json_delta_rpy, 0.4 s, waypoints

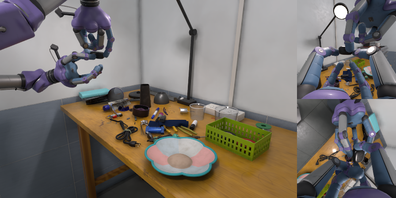R 763 -65 301, 27 30 -91, 94 -30 19, 0, tips 0 25 141, 52 -5 181, 2 45 184, 28 2 107. L 794 -32 267, 46 -84 27, -72 -18 67, 44, tips 0 36 179, 39 -5 179, 0 -28 175, -27 0 175. Camera 242 -645 351, 80 52 -29, 54 -84 -2

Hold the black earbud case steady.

{"right": {"position": {"x": 14.8, "y": 5.0, "z": 17.6}, "rotation": {"roll": 0.1, "pitch": -0.2, "yaw": -0.1}, "thumb": {"thumb_x": 0.0, "thumb_y": 5.3, "thumb_z": -8.3}, "index": {"index_x": -3.9, "index_y": 5.4, "index_z": -0.9}, "middle": {"middle_x": 4.5, "middle_y": -4.6, "middle_z": -1.4}, "ring": {"ring_x": -2.1, "ring_y": -2.5, "ring_z": 6.5}}, "left": {"position": {"x": -1.0, "y": -0.1, "z": -1.5}, "rotation": {"roll": 0.1, "pitch": -0.1, "yaw": 0.0}, "grip": 0.14, "thumb": {"thumb_x": 0.0, "thumb_y": -9.7, "thumb_z": -4.3}, "index": {"index_x": -14.0, "index_y": 10.0, "index_z": -5.0}, "middle": {"middle_x": 0.0, "middle_y": 2.1, "middle_z": -1.0}, "ring": {"ring_x": 2.1, "ring_y": 0.0, "ring_z": -1.0}}}
